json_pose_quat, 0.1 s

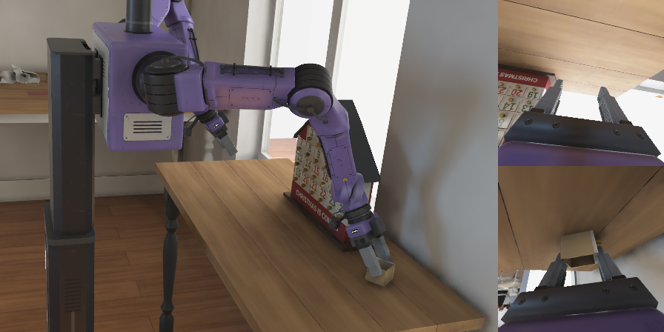R 592 -354 818, 33 -47 -82, 82 57 0, 56. L 404 292 916, 58 0 -82, -1 100 0, 66. Base. Camera -223 -1455 1505, 35 88 -33, 94 -34 9
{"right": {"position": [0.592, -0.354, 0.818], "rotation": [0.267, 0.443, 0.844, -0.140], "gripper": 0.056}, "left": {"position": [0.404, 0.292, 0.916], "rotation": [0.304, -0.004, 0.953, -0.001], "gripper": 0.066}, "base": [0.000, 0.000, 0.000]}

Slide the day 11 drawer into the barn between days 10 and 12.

{"right": {"position": [0.591, -0.354, 0.816], "gripper": 0.016}}
